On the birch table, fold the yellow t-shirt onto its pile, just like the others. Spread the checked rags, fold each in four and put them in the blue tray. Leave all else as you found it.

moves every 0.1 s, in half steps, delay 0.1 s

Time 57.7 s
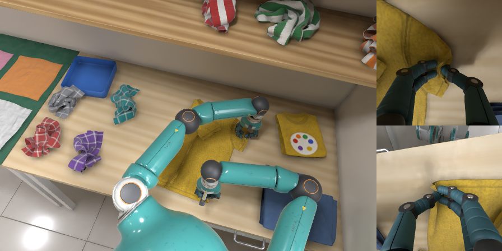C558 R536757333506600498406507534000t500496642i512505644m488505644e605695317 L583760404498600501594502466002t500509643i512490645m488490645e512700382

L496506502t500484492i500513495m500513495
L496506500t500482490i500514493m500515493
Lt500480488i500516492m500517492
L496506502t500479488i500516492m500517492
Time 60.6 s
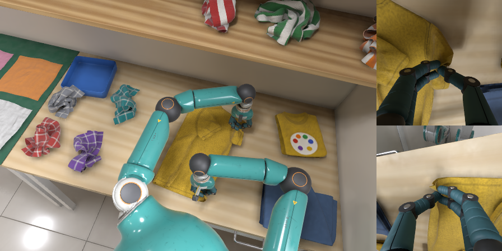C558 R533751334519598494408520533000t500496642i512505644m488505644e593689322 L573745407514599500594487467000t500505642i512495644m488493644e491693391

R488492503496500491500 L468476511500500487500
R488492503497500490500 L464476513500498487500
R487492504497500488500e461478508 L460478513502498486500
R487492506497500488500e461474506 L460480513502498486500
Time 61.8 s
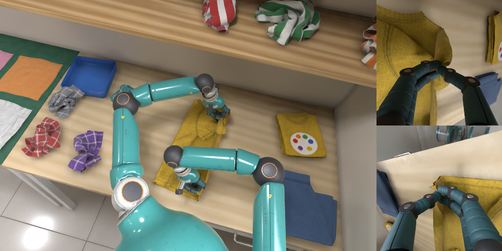C558 R525748337542590485416545530000t500496642i512505644m488505644e569680326 L550738415543590501586459469000t500505642i512495644m488493644e452694393

R489508505497500488500e462498500 L467512514498500487500
R488508503495500489500e463506502 L468516511497498490500
R488506503496500491500e464500499 L469516510497498490500
R488508503498498492500e468498498 L471518509497500490500
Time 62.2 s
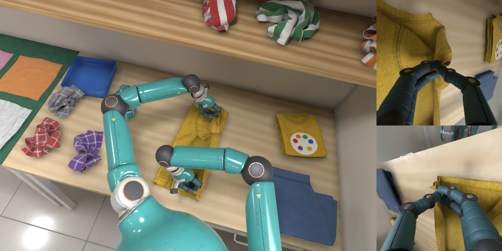C558 R522750338549585482420552529000t500496642i512505645m488505644e561680326 L543740418551586500583451471000t500505642i512495644m488493644e443696391

R491508504498498492500e468498498 L473516509497500490500
R493508503497500493500e471496496 L476514509497500490500
R494508501497500493500 L479518508498500492500
R492508502497500495500 L479518508499500494500
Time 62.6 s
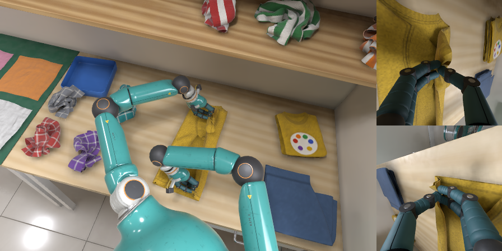C558 R521751339554582480423558527000t500496642i512505645m488505644e554680325 L538744420557582498579445472000t500505642i512495644m488493644e436697388

R495506503499500494500 L481518507499500494500
R495508503 L482520504497500493500
R495508503498500496500 L482520504497500495500
R495506503498500496500 L484518508497500495500
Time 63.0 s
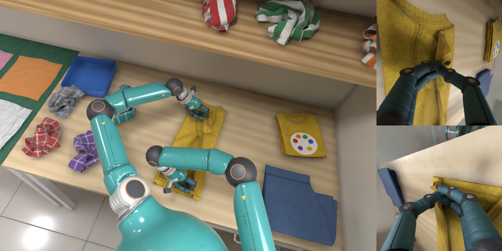C558 R520753339557580480425561527000t500496642i512505645m488505644e551682325 L534748421560580497576441473000t500505642i512495644m488493644e433698387

R496506500498500496500 L487518506497500495500
R496506502498500496500 L488518503498500496500
R498506501i500482490 L490518503498500496500
R497506499499500498500 L490516503498500496500
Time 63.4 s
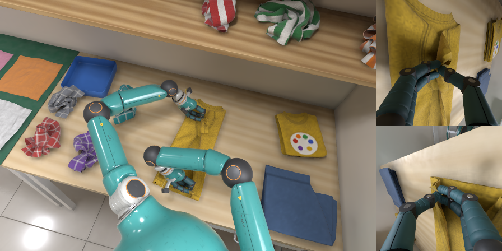C558 R519754339559578478427563526000t500496642i512505645m488505644e548684325 L531752422563577496574438474000t500505642i512495644m488493644e430699386

R497506499501500497500 L491514504498500496500
R498504501 L493512503
L496508502
hold
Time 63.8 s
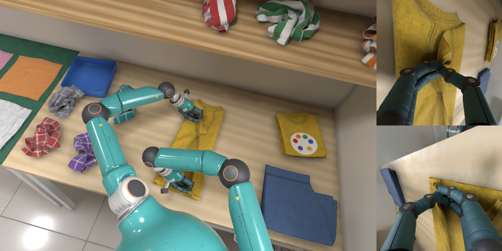C558 R518755339560577479428564526000t500496642i512505645m488505644e547685325 L529755423565576495573436475000t500505642i512495644m488493644e429700385

hold
hold
R494502501497500499500 L498498501
R490504503 L498496501
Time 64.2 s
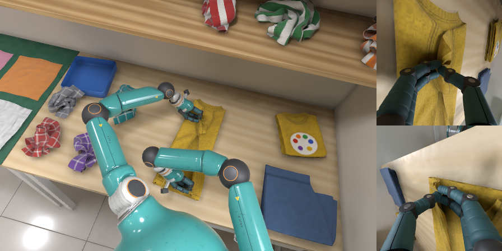C558 R518755340561577478428564526000t500496642i512505645m488505644e546685325 L529755423565576495573436475000t500505642i512495644m488493644e429700385

R490504503 L496496502
R490502503 L498496501503500501500
R490502503 L498496501502500504500
R492502502 L496496502
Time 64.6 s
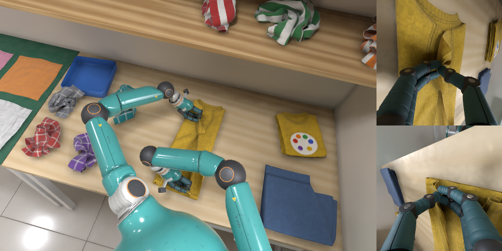C558 R516756340561576478428565525000t500496642i512505645m488505644e544687325 L529754423564577496573437474000t500505642i512495644m488493644e429700385

R493500503 L496496502502500504500
R493500503501500502500t500520488 L496496502502500504500t500481489i500514493m500516493
R495498503502500504500t500514493i500487494m500488494 L498496501501500506500t500486493i500510495m500512495
R496498502503500505500t500499500i500500499m500500499 L496496502502502508500t500489495i500508497m500509497
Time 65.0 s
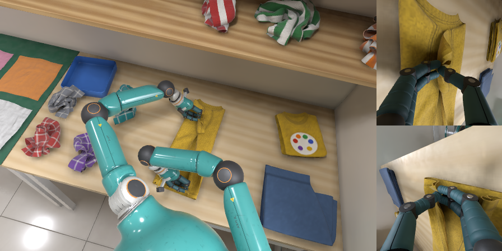C558 R514756341560577478428564526000t500496642i512505645m488505645e543687325 L528753423562578496575439473000t500505642i512495644m488493644e429699385

R498496501502500508500t500490504i500508502m500508502 L496496502502502508500t500494497i500504498m500506498
R497494499503500510500t500488504i500509502m500509502 L496498502502500508500t500503501i500496501m500498501
R496494500503500512500t500485503i500512501m500512501 L498498501503500510500t500512503i500489502m500490502
R496494502505500511500t500494501i500506501m500505501 L496496502503500512500t500510503i500491502m500492502
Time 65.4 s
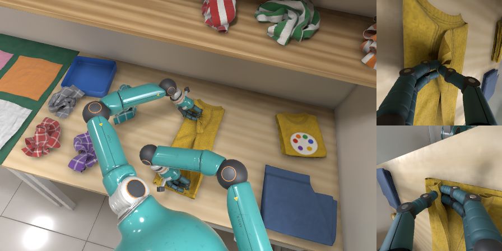C558 R513755341554582480423558527012t500485646i512514647m488514646e547685325 L527753424556583497579445472001t500509644i512491645m488491646e431698386

R495496503506500513500t500494500i500506500m500506500e518484500 L495494503503500512500t500513502i500488501m500488501
R493494503504500513500i500504500m500504500 L494496501503502512500t500505500i500495500m500495500
R491494504505502515500t500495500i500506500m500506500 L492496502502502514500t500507500i500493500m500493500
R489494505506502517500i500504500m500504500 L490494503503500516500t500503500i500496500m500496500
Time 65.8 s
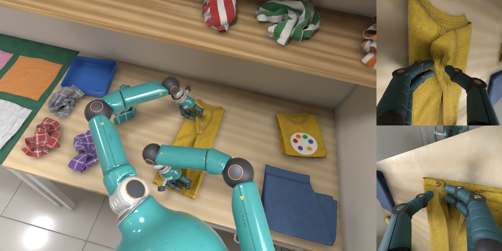C558 R511754342546587483418549529025t500479646i512520647m488520646e551682325 L525752424548588499583454470022t500520645i512481646m488481647e433697387

R488494503506500517500t500495500i500505500m500505500 L489494505503500516500t500506500i500494500m500494500
R487494504504500518500 L489492505503502516500m500496500
R488492503504500518500t500496500i500504500m500504500 L491492504502502514500t500505500i500496500m500496500
R493490503505500515500 L493492503502500514500t500503500
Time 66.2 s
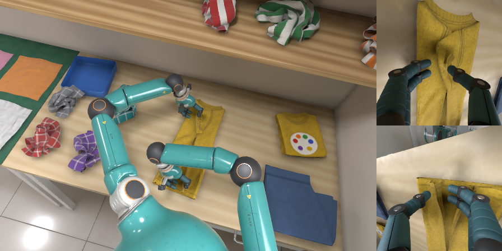C558 R509753343534593487412536531034t500474646i512525647m488525647e557681326 L523750425538593501588465468034t500526645i512475646m488475647e436696388

R496490502505500511500 L496490502502500513500e515486504
R500490500504502509500 L500488500500502509500e519488507
R504488498503500510500 L504486498498502510500
R504486500502500508500 L505484497498502510500
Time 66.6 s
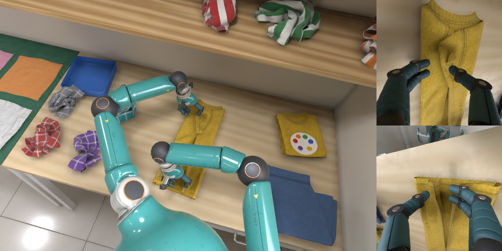C558 R508750343526596490410528532037t500472646i512527647m488527647e562679325 L522748425530595501590472467037t500528645i512474646m488474647e439694389

R506484499503500505500 L505482497497502508500
R507480497503500505500e519480493 L506480499496500506500
R509478496501500506500 L510480497496500506500
R512478497 L510478497496502506500
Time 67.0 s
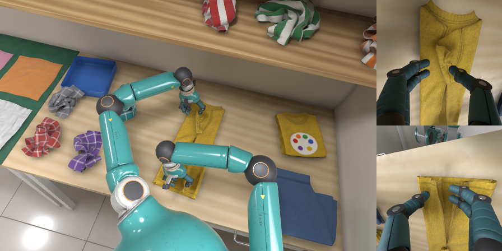C558 R510746342522597492408523532037t500472646i512527647m488527647e566676324 L524744425525597498592476467037t500528645i512474646m488474647e444694390

R512480497502500504500 L510478497496502506500
R512480497 L512480497495502504500
R514480498 L513480496495502504500
R512482497 L512480497495502503500
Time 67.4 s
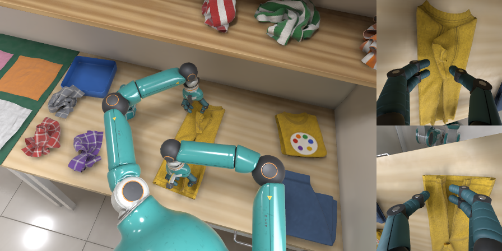C558 R512742341520598493408522533037t500472646i512527647m488527647e570674323 L526739424521598495592479467037t500528645i512474646m488474647e449693392

R508488498 L507488497496500502500
L502496499
hold
hold
L513508498503500505500t500499500m500501500
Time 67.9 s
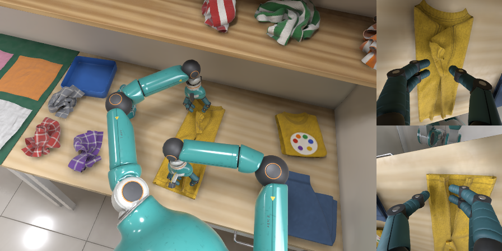C558 R513740341520598493408521533037t500472646i512527647m488527647e571673323 L527738424520598493592479467037t500528645i512474646m488474647e450692392

L526516494504500513500t500495499i500503499m500504499
R500500500 L536524492507500519500t500497500i500503500m500503500
L540528492507500519500t500495499i500504500m500504499
L539532492506500517500t500486496i500511498m500511497
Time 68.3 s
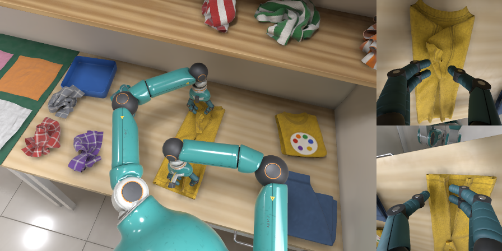C558 R513740341520598492408522533037t500472646i512527647m488527647e571673323 L533741422510599497594490466031t500524645i512476646m488477646e461693394

L534534492505500515500t500496500i500504500m500504500
L524536495503500512500t500497500i500503500m500503500
L516536497t500503503i500499502m500499502
L510534497t500499500i500501500m500500501
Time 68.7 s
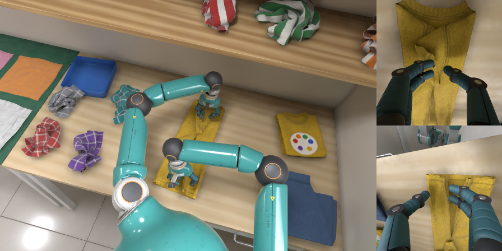C558 R513740341520598492408522533037t500472646i512527647m488527647e571673323 L539749421500600500594500466019t500518644i512482646m488482646e469696394

L506530499t500501501i500500501
L504526498
L502520499
L500512500
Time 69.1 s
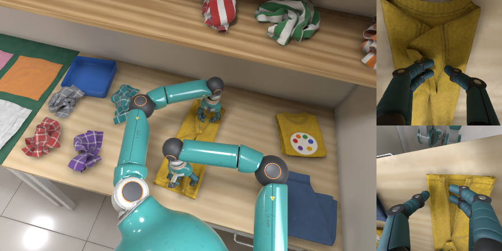C558 R513740341520598492408522533037t500472646i512527647m488527647e571673323 L540755421500600500594500466020t500519645i512482647m488482646e470699395

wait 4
L500500500
hold
L500502500
hold
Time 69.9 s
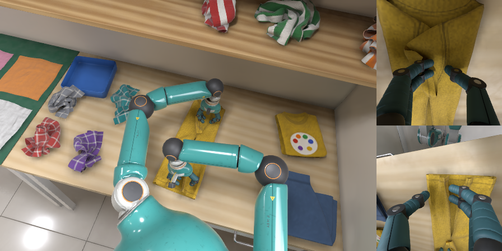C558 R513740341520598492408522533037t500472646i512527647m488527647e571673323 L540756421500600500594500466020t500519645i512482647m488482646e470699395

L500502500
L500502500t500503500i500498500m500497500
L498502501
L496502502t500505500i500496500m500495500
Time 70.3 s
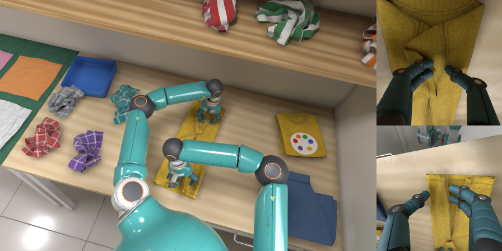C558 R513740341520598492408522533037t500472646i512527647m488527647e571673323 L540757421500600500594500466023t500521646i512481647m488480646e470699395

L496502502
L496502502t500505500i500495500m500495500
hold
L496502500t500505500i500494500m500495500
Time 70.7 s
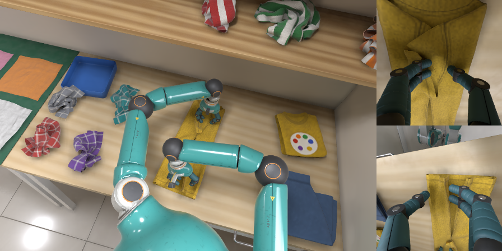C558 R513740341520598492408522533037t500472646i512527647m488527647e571673323 L539757421500600500594500466032t500525646i512477647m488476646e469699395

L496502500
L496502502t500505500i500494500m500495500
hold
L496502502t500505500i500493499m500494500
